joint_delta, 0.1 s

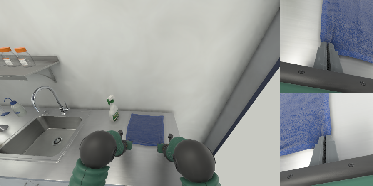R joints -24 39 -16 120 -6 -18 19, 591 -122 929, 65 3 -76, 5 -100 0, 3. L joints -19 39 -13 121 -7 -19 17, 592 149 929, 65 -2 -76, -3 -100 0, 3. Torso joints 681. Base. Camera 121 8 1689, 84 8 -54, 9 -100 0

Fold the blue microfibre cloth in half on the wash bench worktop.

R509502506497493504502498 L503502501497501504502498 B500500500
